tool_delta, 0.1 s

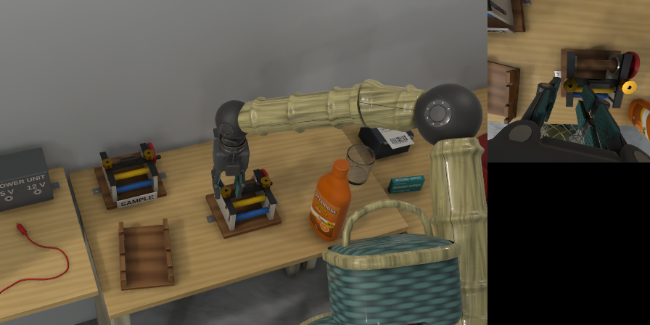R 59 1222 1054, 0 100 0, 99 0 12, 40. Camera 1356, 6 73 68, 100 -8 0

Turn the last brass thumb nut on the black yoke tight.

R486507469505506510528
